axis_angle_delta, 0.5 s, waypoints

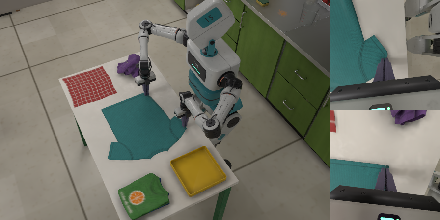R 385 -222 814, 0 0 -100, -100 1 0, 5. L 283 129 815, 0 0 -100, -100 1 0, 4. Base. Camera 987 1259 2557, -29 -57 -77, -89 46 -1

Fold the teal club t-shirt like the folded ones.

right position: 0.3 0.0 0.0; rotation: -0.16 0.99 -0.01 1.1; gripper: 0.6
left position: 0.5 0.0 0.7; rotation: 0.30 0.70 0.65 0.3; gripper: 0.6
base: 0.0 0.0 0.0
